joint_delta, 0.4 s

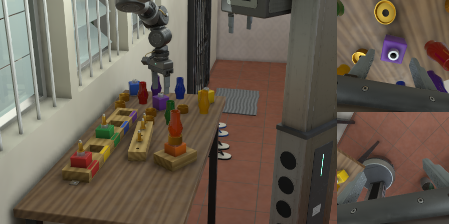R joints 91 46 -111 96 -70 -1 139, 515 -366 1058, 0 0 -100, 0 -100 0, 110. L joints 69 12 -109 76 -63 -15 58, 493 123 889, 0 0 -100, 100 -9 0, 68. Torso joints 945. Base. Camera -908 1288 1511, 70 -61 -37, -65 -76 -1

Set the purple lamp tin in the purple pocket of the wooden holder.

L482492495462523506472500 B500500500
